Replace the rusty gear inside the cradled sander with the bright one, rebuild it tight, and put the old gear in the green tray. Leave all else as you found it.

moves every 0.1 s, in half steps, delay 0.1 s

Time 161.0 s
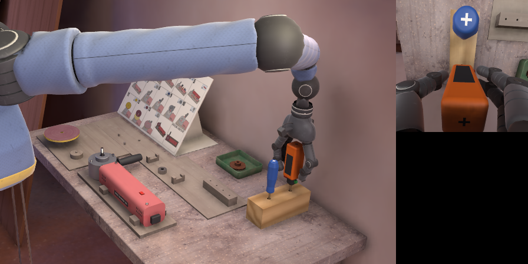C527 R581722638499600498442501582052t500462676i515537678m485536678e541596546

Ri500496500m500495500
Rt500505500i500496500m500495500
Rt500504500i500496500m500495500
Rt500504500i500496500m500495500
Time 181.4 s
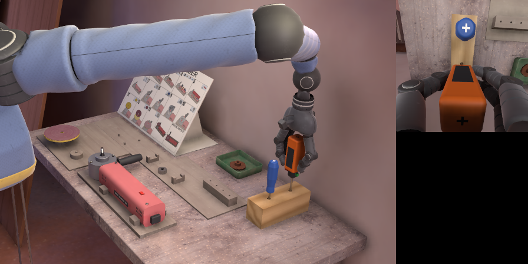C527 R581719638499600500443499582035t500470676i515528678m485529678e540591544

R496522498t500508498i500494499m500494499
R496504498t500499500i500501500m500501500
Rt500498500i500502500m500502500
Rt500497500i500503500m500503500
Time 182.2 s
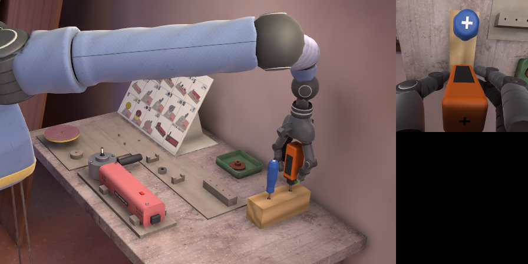C527 R581722638499600501443499582050t500463677i515535679m485535679e541595544

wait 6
R496494498
hold
hold
hold
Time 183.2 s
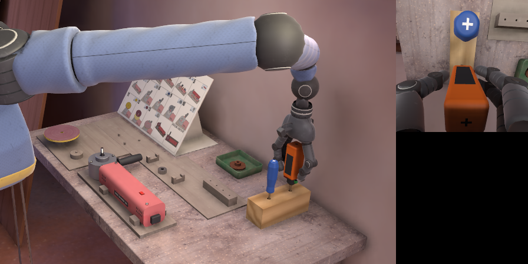C527 R581722637499600501443499582050t500463677i515535679m485536679e541595544

R498478500t500492500i500508500m500507500
R498454500t500484500i500516500m500516500
R496428502t500477500i500523500m500523500
R496410500t500474499i500526499m500526499
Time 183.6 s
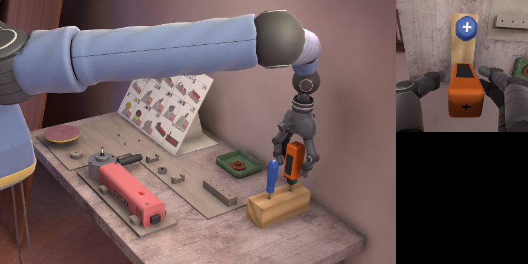C527 R581714637499600501443499582079t500448677i515550679m485550679e540591542

R498394502500490500500t500476500i500527499m500527499e490454501
R490392505498480500500t500481500i500520499m500519499e486444505
R454412523498468500500
R415440542498456500500m500504500
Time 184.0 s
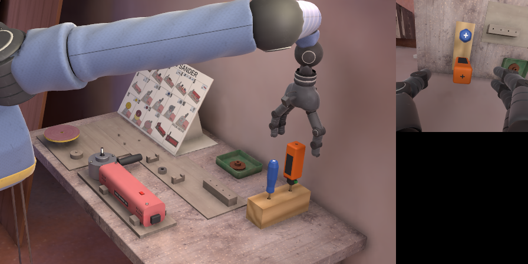C527 R578693639500600501432499574131t500423677i515576678m485576678e538581540

R392470554498448500500
R384486558498444502500m500501500e497480540
R382496559498438502500e495478548
R380496561500434502500e496480550
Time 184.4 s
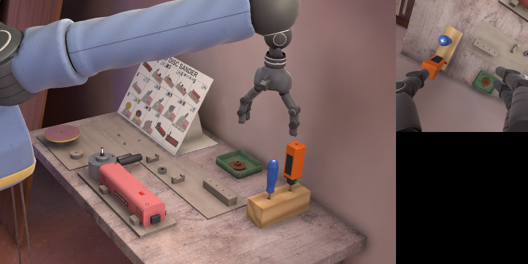C527 R554690650500600500408500540134t500421677i515577678m485578678e536575547

R380498559500432502500e494480555
R380498559500428502500
R380498559500424502500
R380498559500422502500e489482569
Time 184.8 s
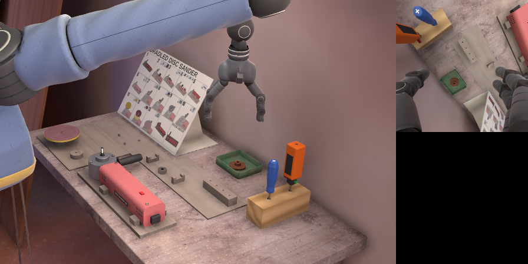C527 R529690662501600499401500488134t500421677i515577678m485578678e534570560

R382498559500420502500e485478573
R382498559500418502500e482478580
R382498559500416502500e478480582
R382496559500414502500e474480584
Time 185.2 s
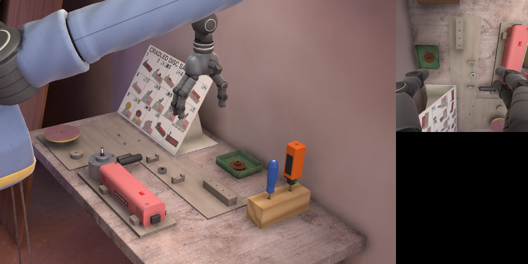C527 R505690674501600499425500434134t500421677i515577678m485578678e529564577

R382496559500412502500e470482586
R382496557500412502500e466482589
R382498557500412502500e460482591
R382498559500412502500e455482593
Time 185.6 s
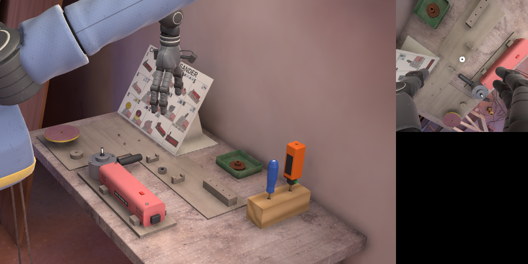C527 R480690686501600499481499402134t500421677i515577678m485578678e520558597

R380498559500412502500e450482592
R382498559500414502500e444484592
R382498559500414502500e440486590
R384500556500414502500e436488589
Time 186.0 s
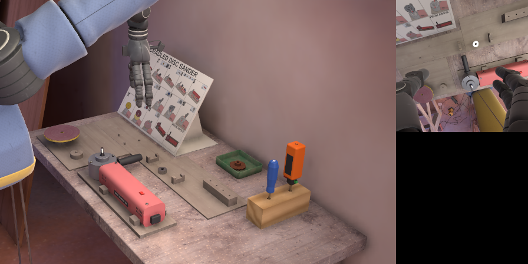C527 R455690698501600499544499410134t500421677i515577678m485578678e507553618

R384504556500416502500e432490587
R384510558502418502500e426494587
R384518558502420502500e424500588
R386524556500424502500e420506586
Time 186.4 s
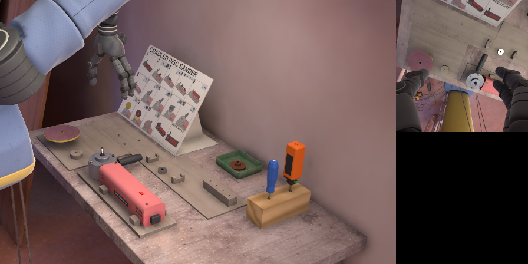C527 R430692710501600500588499453134t500421677i515577678m485578678e489551638

R388534554500426502500e418516586
R392544554500428502500e416524584
R397556549502432502500e417532580
R405570547502436502500
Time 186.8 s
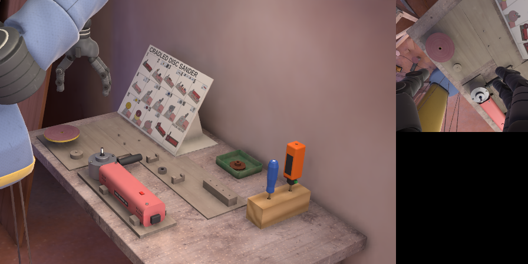C527 R407702721501600499600499504134t500421677i515577678m485578678e469555656

R419586540502442502500
R432600533502446502500
R452606524502452500500
R469602512502460500500e487594545
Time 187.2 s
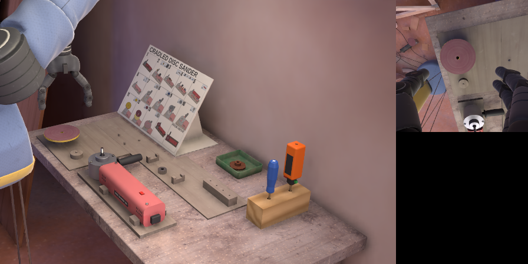C527 R392723728501600499590500544134t500421677i515577678m485578678e454567670

R484584505502472502500e522604529
R498562500502482502500e535590514
R502532496e524552504
R500508496502498500500
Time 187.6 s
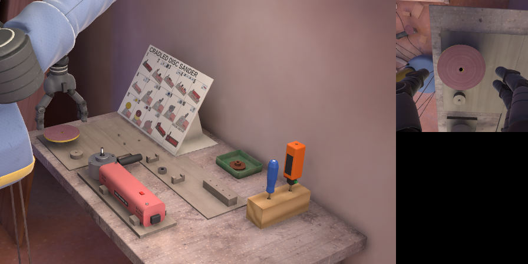C527 R390737729500600499582501557134t500421677i515577678m485578678e457584675

hold
hold
hold
hold
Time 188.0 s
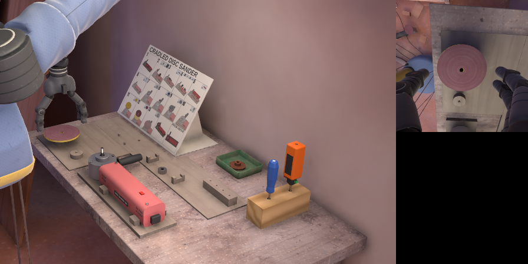C527 R390736729500600500582500557134t500421677i515577678m485578678e458584674

R502500500
R504500500
hold
hold
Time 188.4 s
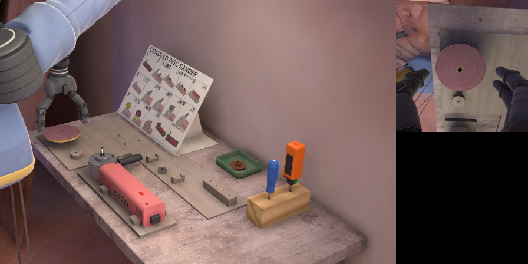C527 R391737729500600500582500557134t500421677i515577678m485578678e458584674

hold
R498498498t500499500
Rt500497500i500503500m500503500
Rt500492500i500508500m500508500
Rt500490500i500510500m500511500
Rt500494501i500509500m500509500
Rt500495500
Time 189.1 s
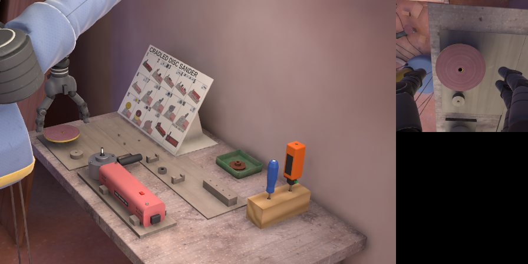C527 R391737729500600500582500557152t500412677i515587678m485588678e458584674

hold
hold
hold
R496522496t500507500i500493500m500493500e510538505
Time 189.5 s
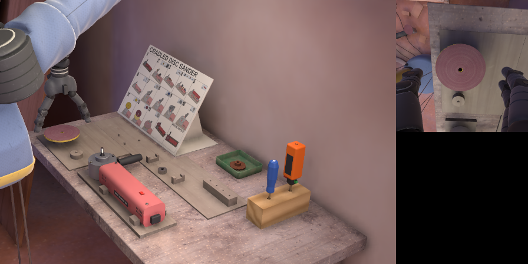C527 R391737729500600500582500557152t500408677i515590678m485591678e458584674

R492544495t500512500i500487500m500488500e517570509
R492552495i500488500m500489500e513570509
R496542496502500498500t500503500i500501500m500501500e503548508
R496524498t500502501i500499501m500499501e496524506
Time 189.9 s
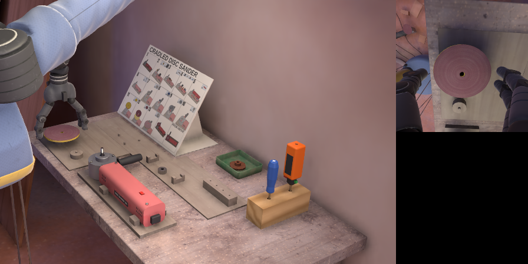C527 R390745729500600499582500557136t500420677i515577678m485579678e460596676

Rt500500499i500498500m500497500
R498498498t500502499m500497499
Rt500503499i500497499m500498499
Rt500504500i500496500m500497500
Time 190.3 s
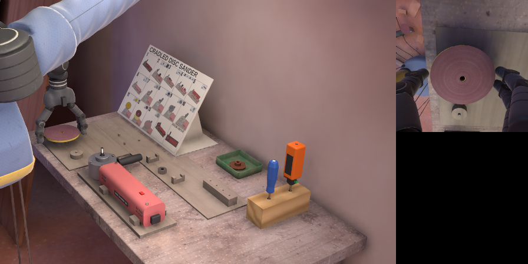C527 R390748729501600500582499557134t500421677i515576678m485578678e459597677

Ri500496500m500495500
R500498498t500503500i500495500
Rt500503500i500496500m500496500
Ri500496500m500496500
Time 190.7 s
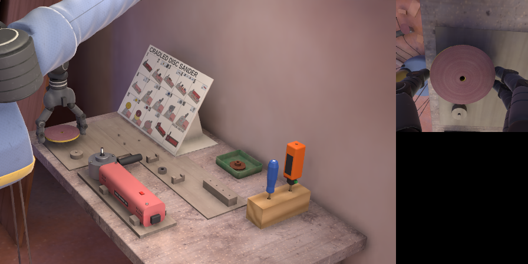C527 R390748729501600500582499557124t500425677i515571678m485573678e460597676

Rt500503500i500495500m500496500
Rt500503500m500495500
Rt500503500i500500499m500495500
Rt500498500i500501500m500495500
Rt500501500i500498500m500499500
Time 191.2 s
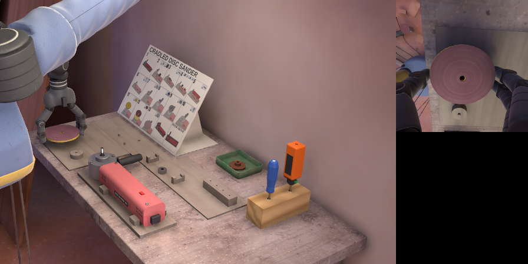C527 R390748729501600500582499557118t500427677i515569678m485567678e460597676

Rt500505501i500495501m500498501
Rt500507501m500498501
Rt500507501i500495501m500495501
Rm500495500
hold
Ri500495500
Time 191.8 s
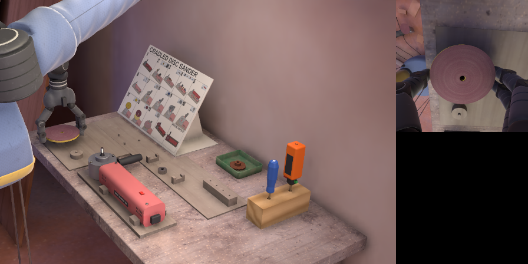C527 R390748729501600500582499557116t500429677i515567678m485567678e460597676

hold
hold
R498498498
R496496498
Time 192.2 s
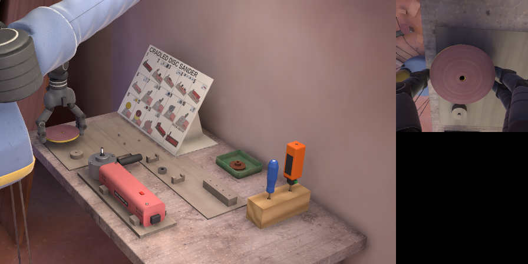C527 R390748729501600500582499557116t500429677i515567678m485567678e460597676

hold
R498498498
hold
hold
R500478498
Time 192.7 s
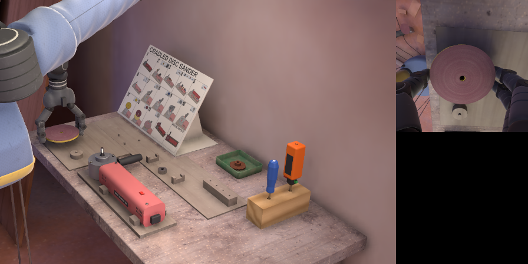C527 R389748729501600500582499557116t500429677i515567678m485567678e459597677

R500454498
R504420494
R509398483
R527392460
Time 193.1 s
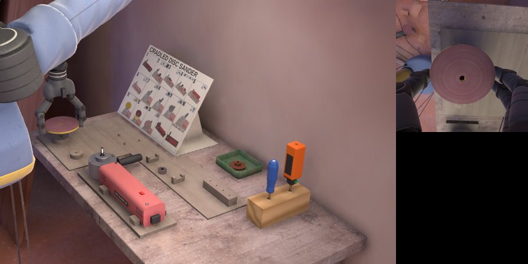C527 R391733727501600501582499557116t500429677i515567678m485567678e462586673

R545406435
R564438413
R575468398
R581488392
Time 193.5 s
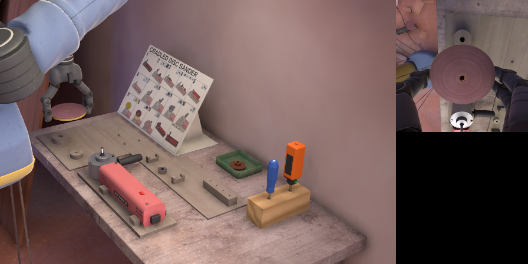C527 R403719711501600501582499557116t500429677i515567678m485567678e478573660

R581496392e585482424
R581498392e583484420
R579498392e580488416
R573500397e576494416
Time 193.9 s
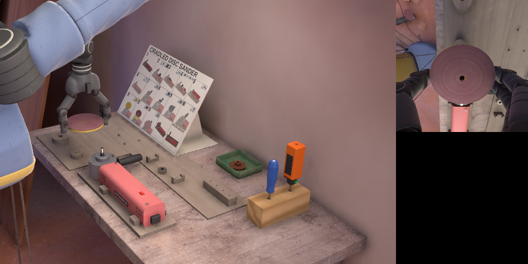C527 R421719689500600502582499557116t500429677i515567678m485567678e496570643

R567506405e569500421
R551512430e550506442
R533518454e532514466
R513512479e517512485
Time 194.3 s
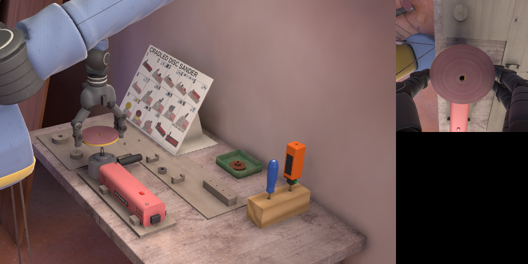C527 R433722673500600501582499557116t500429677i515567678m485567678e507570630

R502504494e508506493
hold
hold
hold
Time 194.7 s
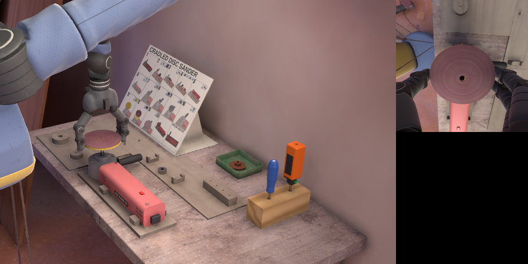C527 R434723672501600501582499557116t500429677i515567678m485567678e508571630

hold
hold
R496496502
hold
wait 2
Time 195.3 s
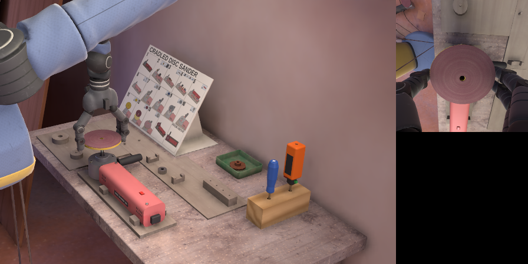C527 R434723672501600500582499557116t500429677i515567678m485567678e508571630

R496500500
R498506500
R498508500
R498508500
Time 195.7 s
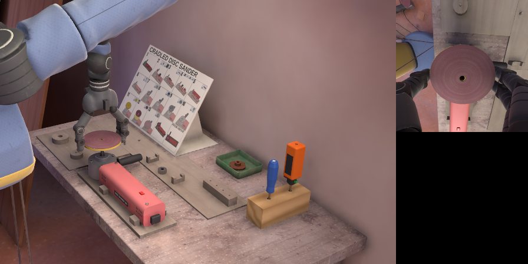C527 R434724672501600500582499557116t500429677i515567678m485567678e508572631

R498508500
R498510498
R496510498
R496508500
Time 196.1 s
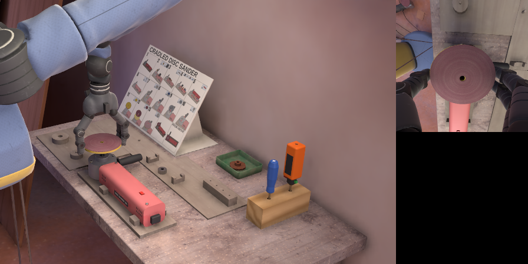C527 R434727672501600500582499557116t500429677i515567678m485567678e508574631

R496508500
R498508498
R498504498
hold
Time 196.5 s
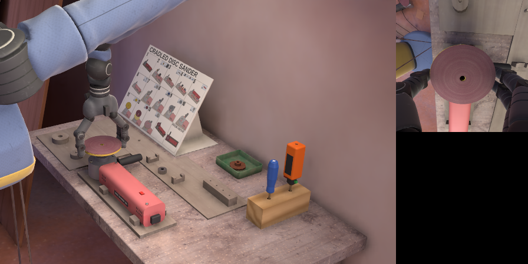C527 R434728672501600500582499557116t500429677i515567678m485567678e508576632

hold
R496502500t500504500
R496506500t500503500i500496501m500497501
R496510500
R496514500t500502500i500497500
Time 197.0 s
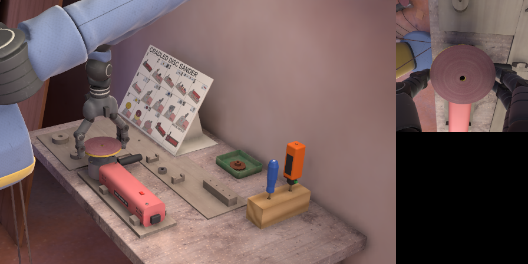C527 R434729672501600500582499557116t500429677i515567678m485567678e508577632

R496514500i500497500m500498500
R498514498
R498510498t500502500
R496508500t500501500i500498500m500499500
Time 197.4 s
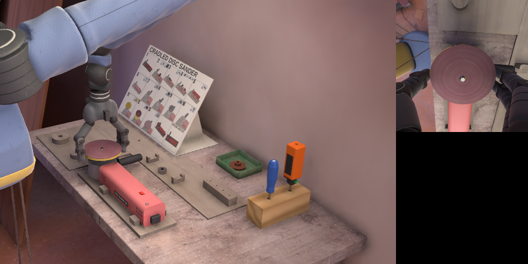C527 R434733672501600500582499557116t500428677i515567678m485568678e508580634

R496504500i500499500
Rt500499500i500501500m500501500
Rt500497500i500502500m500502500
Rt500496500i500503500m500503500
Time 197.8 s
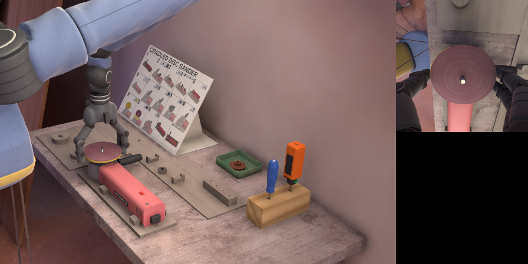C527 R434734672501600500582499557119t500427676i515569678m485569678e509581634

Rt500495500i500504500m500504500
R498498500t500491500i500511500m500510500
Rt500493500m500510500
Rt500496500m500507500
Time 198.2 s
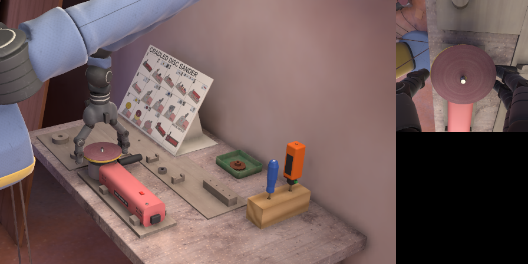C527 R434734672501600500582499557137t500418676i515579678m485578678e509581634

Ri500502500
hold
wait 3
R496488500
R496476500t500506500i500495500m500496500e499482492
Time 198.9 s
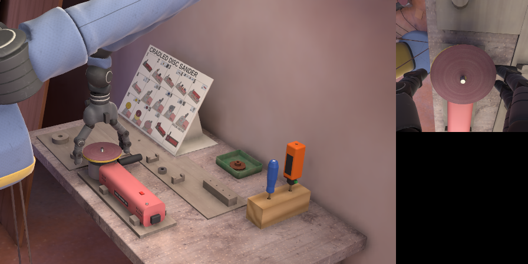C527 R434734672501600500582499557140t500418676i515581678m485581678e509580634

R498464500t500514500i500487500m500488500e499470486
R502458500i500487500e503466480
R524456504498504500500i500487500m500489500e515468463
R549460511498508500500t500504500i500487500m500488500e526472448
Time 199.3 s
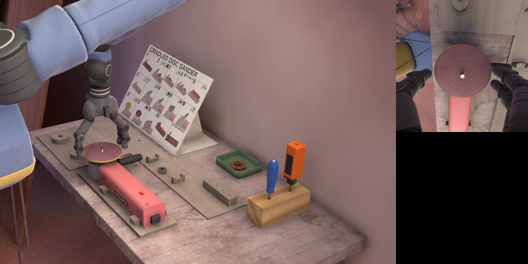C527 R435727672501600501582499557116t500430676i515568678m485570678e509573630

R571474517500512500500t500503500i500487500m500488500e532482442
R583486518500514500500t500506500i500487500m500488500e534492441
R586494520500514500500t500508500i500487499m500488500e534502445
R586496520500514500500t500509500i500488494m500488498e529504452
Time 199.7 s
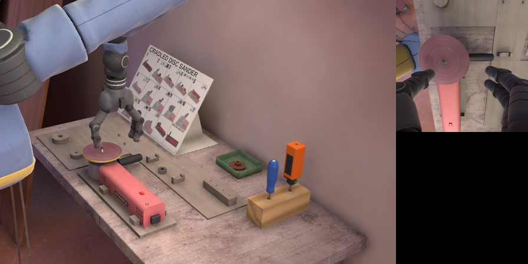C527 R451722676500600500587500550096t500435677i515553678m485556678e516570618

R586500520500516498500t500509500i500488488m500488493
R584506520500516498500t500509500i500487484m500488487
R578524519500516498500t500509500i500488488m500487484
R571542515500516498500t500512493i500489494m500489489
